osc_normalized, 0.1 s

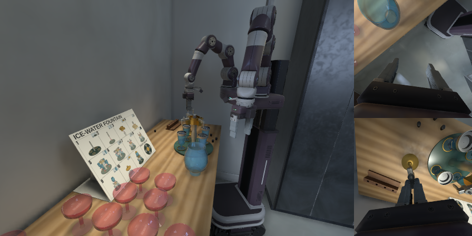R 389 -107 215, 0 -1 -100, -9 100 -1, 11. L 269 436 242, 1 1 -100, -94 -34 -1, 73. Base. Camera 622 1030 507, -12 -95 -30, -99 12 1

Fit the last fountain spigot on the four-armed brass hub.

[-0.029, 0.149, 0.051, 0.003, 0.004, 0.088, 1.00, 0.000, 0.000, 0.000, 0.000, 0.000, 0.000, -0.55, 0.000, 0.000, 0.000]
